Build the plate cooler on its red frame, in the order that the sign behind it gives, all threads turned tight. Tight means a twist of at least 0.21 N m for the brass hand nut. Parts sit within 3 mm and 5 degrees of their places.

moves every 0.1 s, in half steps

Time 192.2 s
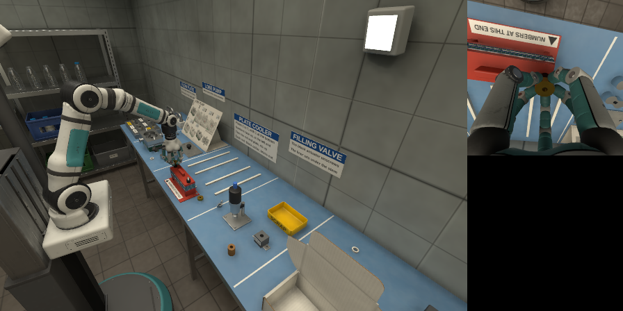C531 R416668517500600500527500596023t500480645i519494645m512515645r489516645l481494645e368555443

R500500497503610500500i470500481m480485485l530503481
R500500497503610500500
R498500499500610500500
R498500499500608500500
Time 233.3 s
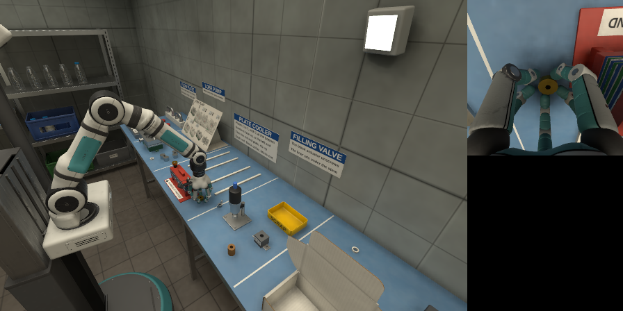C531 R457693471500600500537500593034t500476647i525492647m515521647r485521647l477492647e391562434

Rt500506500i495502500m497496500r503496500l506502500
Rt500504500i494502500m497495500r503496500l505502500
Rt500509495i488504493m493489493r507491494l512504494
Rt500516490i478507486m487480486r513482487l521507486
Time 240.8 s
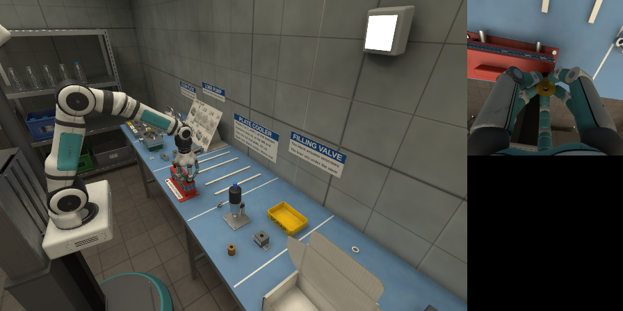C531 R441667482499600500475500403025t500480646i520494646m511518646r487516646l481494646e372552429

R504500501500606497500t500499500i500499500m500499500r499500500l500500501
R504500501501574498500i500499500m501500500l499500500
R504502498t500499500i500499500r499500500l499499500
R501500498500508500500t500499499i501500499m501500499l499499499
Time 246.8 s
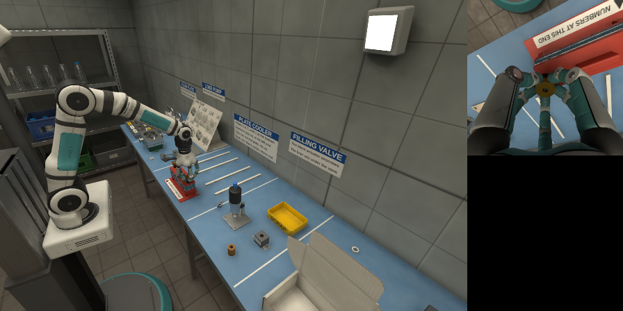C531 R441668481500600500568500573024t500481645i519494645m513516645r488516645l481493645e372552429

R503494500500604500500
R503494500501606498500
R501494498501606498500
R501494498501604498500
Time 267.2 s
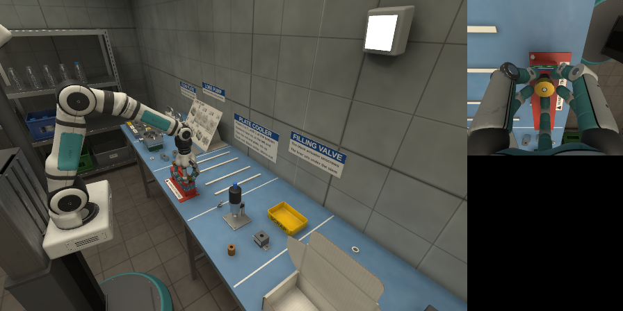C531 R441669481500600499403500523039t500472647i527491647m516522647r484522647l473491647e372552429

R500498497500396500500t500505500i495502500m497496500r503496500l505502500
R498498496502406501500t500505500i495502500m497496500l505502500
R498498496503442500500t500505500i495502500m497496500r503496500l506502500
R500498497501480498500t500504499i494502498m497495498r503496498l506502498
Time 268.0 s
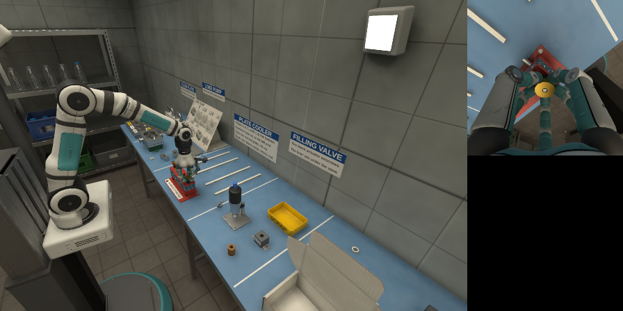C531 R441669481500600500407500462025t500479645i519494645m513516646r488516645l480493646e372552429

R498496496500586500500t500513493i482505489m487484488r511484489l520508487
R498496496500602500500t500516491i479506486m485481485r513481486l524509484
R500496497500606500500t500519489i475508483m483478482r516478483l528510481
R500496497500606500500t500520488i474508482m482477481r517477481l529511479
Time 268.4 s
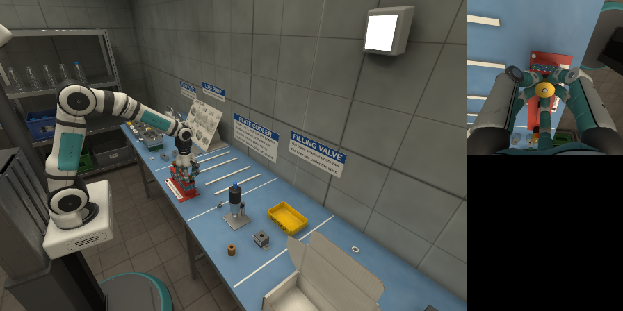C531 R441669481500600500405500530025t500480645i518494645m513516645r488517645l480493646e372552429

R500494497500606500500t500519488
R498494496500606500500m481478481r516476482l528511480
R498496496500606500500
R498494499500606500500
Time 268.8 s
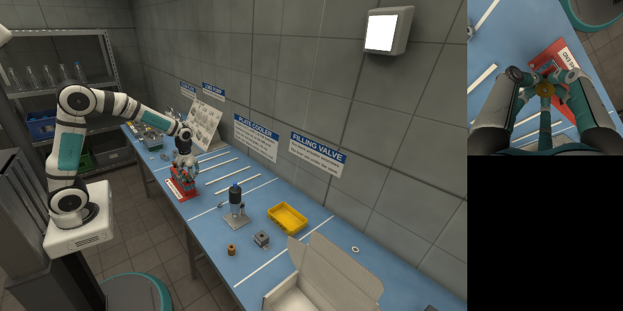C531 R441669481500600500454500589024t500480645i518495645m513516645r489517645l481494646e372552429

R500494497500606500500
R500496497500606500500t500516491i477506485m482481484r514478484l525509483
R500496497498606499500t500512493i481505489m484485488r510482488l520508487
R500494497498606499500
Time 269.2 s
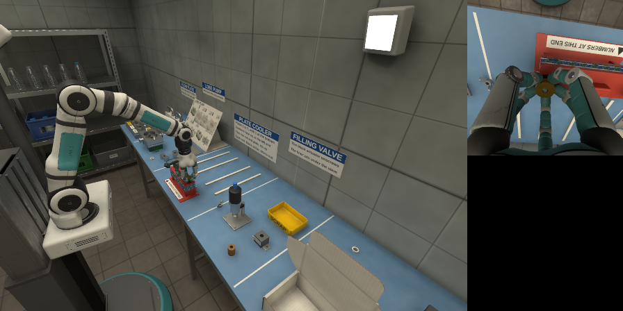C531 R441669481500600500530500595025t500480645i519494645m513516645r489517645l481494646e372552429

R500496497500606500500t500514492i480506488m483484486r511481487l522508486
R498496496500606500500t500518489i476508483m480480482r513477483l527509481
R498496496500608500500t500520488i473509481m478478479r515475481l529510479
R498496496500608500500
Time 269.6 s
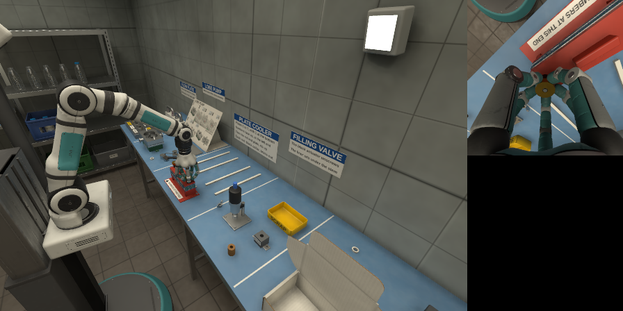C531 R441669481500600499589501546025t500480645i518494645m513516645r490517645l481494646e372552429

R498496496501606498500l529509479
R498496496500606500500i473510481r514474481
R498496496500608500500
R500496497500602500500
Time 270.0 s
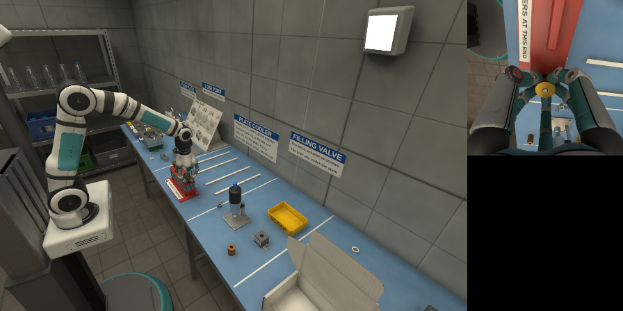C531 R441669481500600500595500470025t500480645i518493645m514516645r490517645l481495645e372552429

R498496496500584500500i474511481m477479479r512474481l529508479
R498496496500566500500
R498496496500558500500
R498494496500550500500i474512481r511473481l529506479
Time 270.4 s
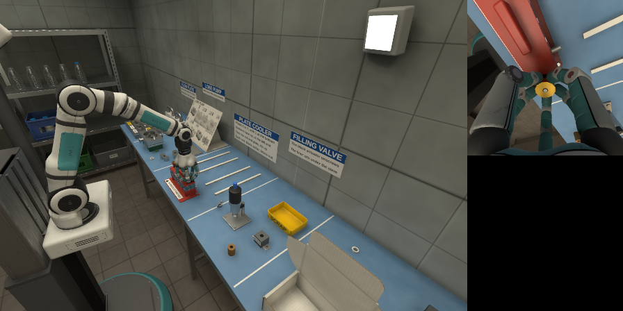C531 R441669481500600500571500430025t500480645i518492645m514516645r491518645l481496645e372552429

R500494497500530500500
R498494496500512500500i475516481m481477480r508471481l530502480
R498494496
Ri477518481r507470481l531500479
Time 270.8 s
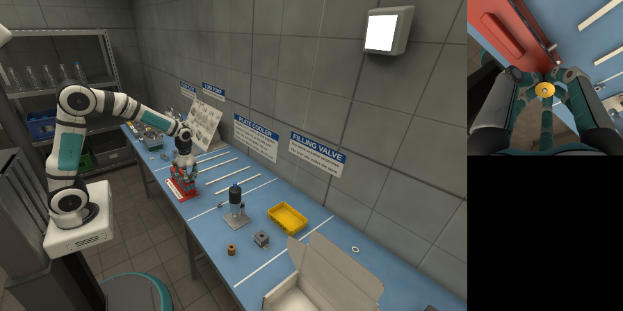C531 R441669481500600500557500418024t500480645i517490645m511516645r492518645l480497645e372552429

R498494496500504500500
R498494496500518500500i477519481m482478481r506470481
R498494496500534500500
R498494496500540500500i478521481r505469481l531499479
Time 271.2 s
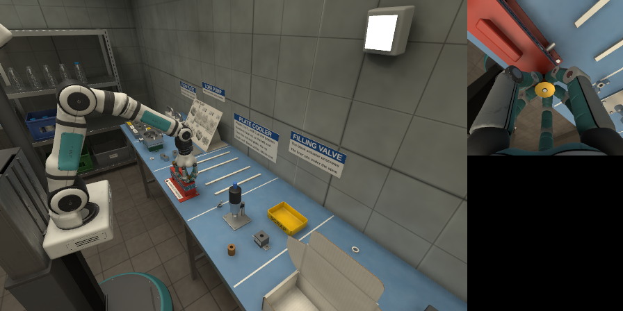C531 R441669481500600500546500411024t500480645i517490645m511516645r492518645l480497645e372552429

R498494496500538500500
R497494497500524500500i478523481m480480481r502468481l532498479
hold
Ri480525481m479482482r499467481l532496479
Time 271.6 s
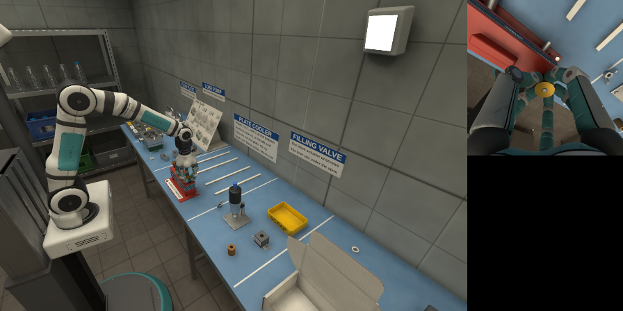C531 R441669481500600500531500405023t500480645i517489645m513514645r494518644l480497645e372552429

hold
R497494497500508500500t501520488i480527481r498466481l533494479
R497494497500526500500
R497494497500538500500
R497496497500528500500t501520487i480528480m478483482l533493478
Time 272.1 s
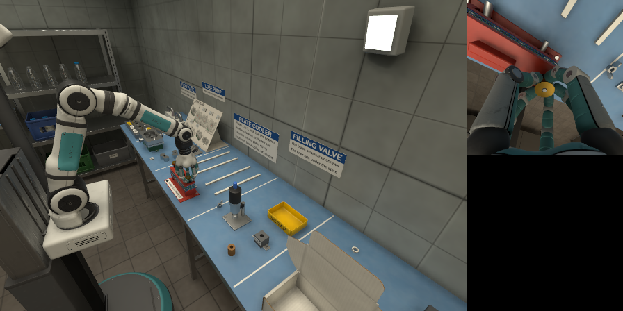C531 R441669481500600500519500402023t500480645i517489645m514513644r495519644l480497645e372552429

R497496497500514500500t501520487m477485482l533491478
hold
Rt501520488m476485482r497464480l535490478
Rt501515492i482520486m482487488r500472486l528497484
Rt500504498i495505497m494496497r501493497l508499497
Rt500499500i501500500m500501500r499500500l500501500
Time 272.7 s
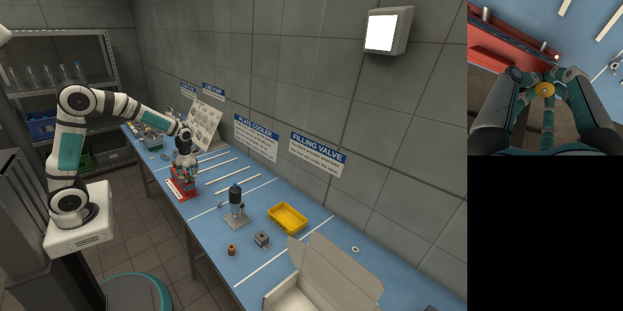C531 R441669481500600500515500401024t500480645i516488645m515513645r496520644l480497645e372552429

Rr499500500l499499500
R498496496t500499500i501501500m499501500r498500500
Ri501502500r498500500l499498500
Rt500497500i503501500m501502500r496501500l497498500
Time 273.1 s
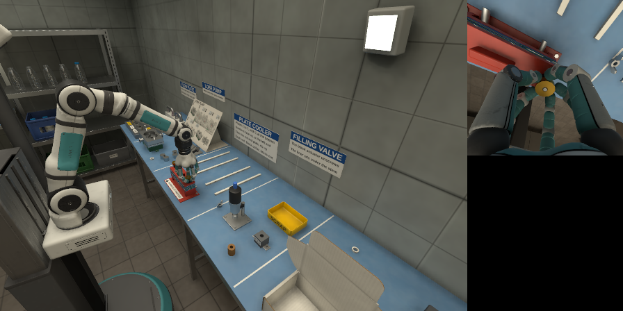C531 R441669481500600500513500401029t500477646i519486646m516515646r495522645l478497646e372552429

Rt500493500i508502500m502507500r492504501l494496500
Rt500493500i509502500m502510500r490503501l495496500
Rt500496501i508503501m501508501l496496501
Ri504502501r494500501
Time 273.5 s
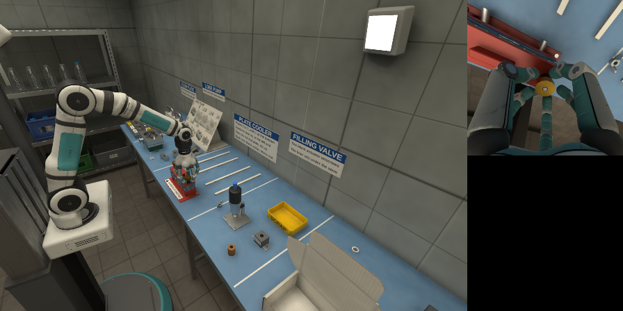C531 R441669481500600500513500401042t500471646i527489646m518523646r486525646l473492646e372552429

Rt500500501
hold
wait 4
R500498500
hold
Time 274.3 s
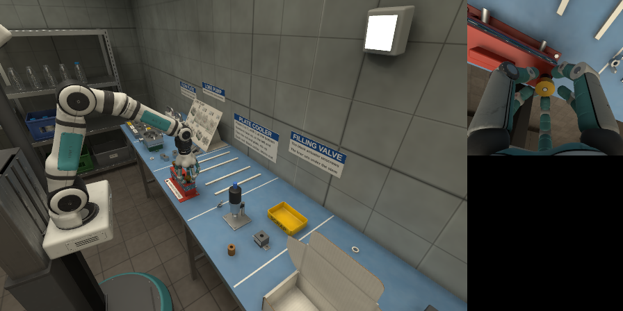C531 R441669481500600500513500401043t500471647i529490647m518524646r483524646l472491647e372552429

R500498497
hold
hold
R498490499
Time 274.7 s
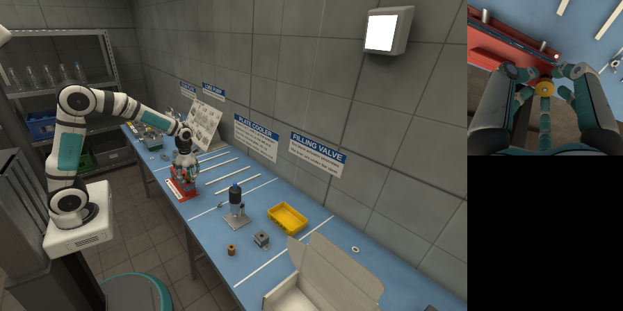C531 R441669481500600500513500401043t500471647i529490647m518524646r483524646l472491647e372552429

R498476499
R500464497
R498454496t500499500
R497440495508500488500t500496500i503499500m502503500r497503500l496498500
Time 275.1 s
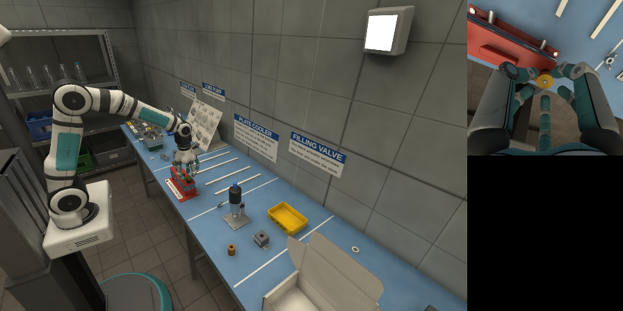C531 R441662481500600500513500401044t500470647i529490647m518524646r483524646l472491647e370550427

R492422494521500473500t500493500i507498500m504506500r495506500l493497500
R483418486530500462500t500490500i510497500m506508500r494508500l490496500
R476426479531500461500t500489500i511497500m507509500r493509500l489496500
R473448477526500467500t500489500i511497500m507510500r493510500l489496500
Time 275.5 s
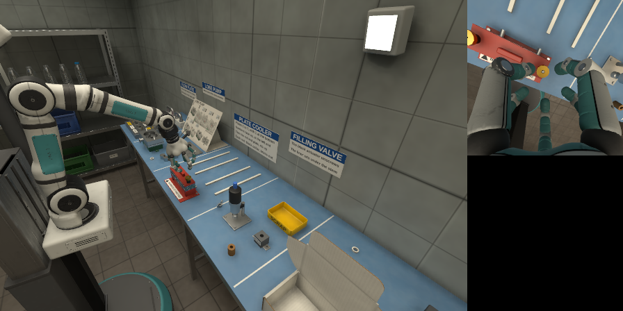C531 R439646480524595518515515402063t500460647i537488647m523531646r477531646l463488647e349546411

R474472478515500479500t500492500i508498500l491497500
R482492484508500491500
R494498492503500497500
Rl499500500
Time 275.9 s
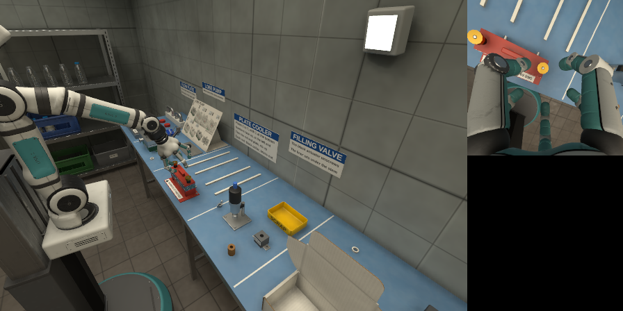C531 R435642477534591526516521404079t500452647i545486647m528538646r472539646l454485647e339546404

hold
hold
hold
hold
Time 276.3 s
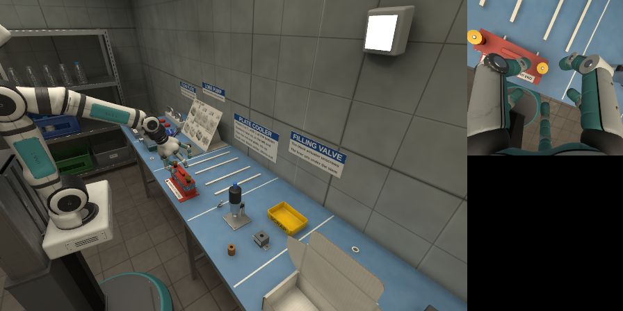C531 R435642477534591525516521404080t500452647i545485647m528539646r472539646l454485647e339546404

hold
hold
hold
hold
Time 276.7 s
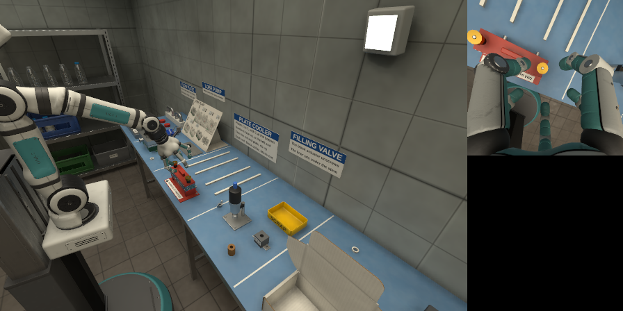C531 R435642477534591525516521404080t500452647i545485647m528539646r472539646l454485647e339546404

done
